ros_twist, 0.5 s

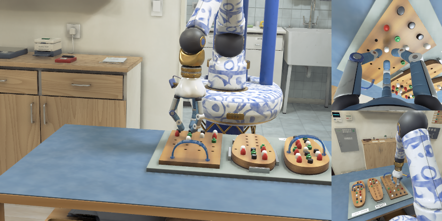R 489 -98 869, 1 0 -100, -22 98 0, 26, tips 0 -21 147, 18 10 147, -18 10 146. Base. Camera 1938 19 1269, -96 -13 -24, -14 99 3

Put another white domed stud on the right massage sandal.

twist: {linear: {x: 0.000, y: 0.000, z: -0.008}, angular: {x: -0.01, y: 0.01, z: -0.01}}
gripper: {position: 0.026}
thumb: {thumb_x: 0.000, thumb_y: 0.000, thumb_z: 0.000}
index: {index_x: 0.000, index_y: 0.000, index_z: 0.000}
middle: {middle_x: 0.000, middle_y: 0.000, middle_z: 0.000}
cmd_vel: {linear: {x: 0.000, y: 0.000}, angular: {z: 0.000}}
